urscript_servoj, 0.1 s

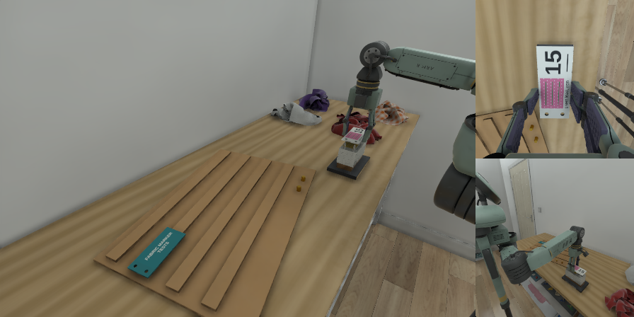R joints 102 102 -78 106 -75 98 91, 541 -346 133, 0 0 -100, -100 -8 0, 55. Torso joints 619. Base. Camera 296 500 479, 59 -64 -49, -73 -68 0
servoj([1.7877, 1.7787, -1.3570, 1.8554, -1.3136, 1.7120, 1.5959])
rq_move(138)
set_torso([0.619])
set_base([0.000, 0.000, 0.0000])

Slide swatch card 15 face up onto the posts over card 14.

servoj([1.7884, 1.7667, -1.3712, 1.8702, -1.3231, 1.6990, 1.6057])
rq_move(154)
